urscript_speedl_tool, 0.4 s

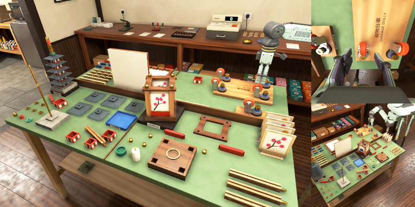R 537 502 946, 0 100 0, 46 0 89, 62. Base. Camera 642, -3 56 83, 100 5 0

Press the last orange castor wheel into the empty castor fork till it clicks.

speedl(in_tool([-0.019, -0.013, -0.175, 0.00, 0.00, 0.00]), a=5)
rq_move(124)
set_base([0.000, 0.000, 0.000])
